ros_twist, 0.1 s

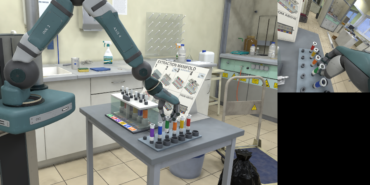R 490 341 99, -7 16 -99, 92 39 0, 10, tips 15 31 125, 24 57 126, 6 55 126. Base. Camera 827 -632 464, -43 87 -25, 89 45 3

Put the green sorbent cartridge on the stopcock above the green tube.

twist: {linear: {x: -0.045, y: 0.048, z: 0.181}, angular: {x: -0.03, y: -0.12, z: 0.26}}
gripper: {position: 0.000}
thumb: {thumb_x: 0.001, thumb_y: 0.013, thumb_z: -0.012}
index: {index_x: -0.001, index_y: -0.012, index_z: -0.001}
middle: {middle_x: 0.000, middle_y: 0.000, middle_z: 0.000}
cmd_vel: {linear: {x: 0.000, y: 0.000}, angular: {z: 0.00}}
